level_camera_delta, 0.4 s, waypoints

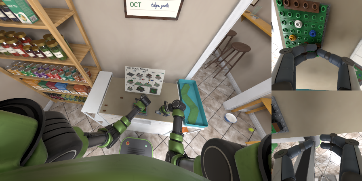R 242 838 271, 0 100 0, 99 0 -13, 15, tips 0 -17 129, 12 16 131, -12 16 131. L 77 872 391, 0 100 2, 7 -2 100, 0, tips 0 9 130, 12 -8 131, -12 -8 131. Base. Camera 947, 0 84 54, 100 0 0

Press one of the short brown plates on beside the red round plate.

R499500500500500500499t500500500i500500499m500500500 L500498500500505500500t500493495i500506497m500505497 B500500500
